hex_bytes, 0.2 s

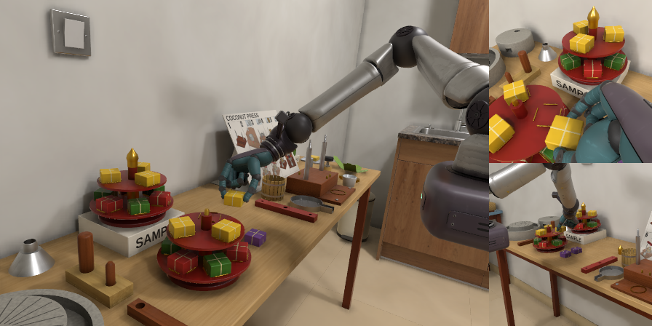R -4 262 727, -15 77 -62, -97 0 24, 23, tips 15 20 124, 16 71 125, 7 45 63, -10 41 57, -21 41 52. Base. Camera 395, 2 25 97, 100 -7 0

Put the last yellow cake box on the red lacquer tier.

91D8F08858A17FA757EC4800800800800800800800800800800800800800800800800800800
